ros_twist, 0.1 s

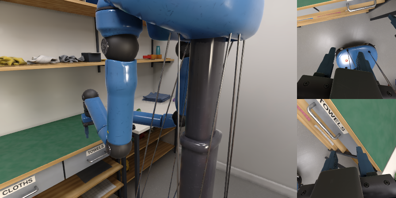R 521 -80 842, 63 -1 -78, 70 -42 58, 45. L 438 121 952, 18 -9 -98, -35 -94 3, 50. Base. Camera -368 606 1383, 63 -74 -25, -76 -65 1

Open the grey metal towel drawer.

right_twist: {linear: {x: -0.016, y: 0.084, z: -0.129}, angular: {x: -0.43, y: -0.13, z: 0.50}}
right_gripper: {position: 0.045}
left_twist: {linear: {x: 0.000, y: 0.000, z: 0.000}, angular: {x: 0.00, y: 0.00, z: 0.00}}
left_gripper: {position: 0.050}
cmd_vel: {linear: {x: 0.000, y: 0.000}, angular: {z: 0.00}}
